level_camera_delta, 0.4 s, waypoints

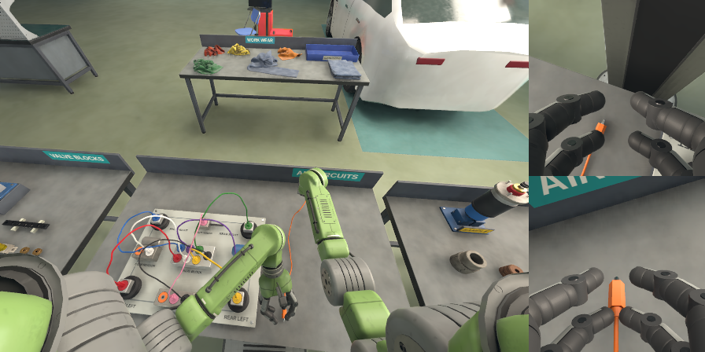R 206 746 505, 16 89 42, 93 0 -37, 20, tips 19 -18 147, 18 18 147, -18 9 146, -18 -10 147. L 44 712 46, 14 80 -59, -97 -1 -23, 19, tips 18 18 147, 18 -17 146, -18 -18 147, -18 18 147. Base. Camera 870, 0 78 63, 100 0 0

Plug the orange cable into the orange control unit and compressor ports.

R498500502501500500499t500501500i500500500m498493497r497506498 L498500502500501500499t500500499i500500500m500499500r500500500 B504504494
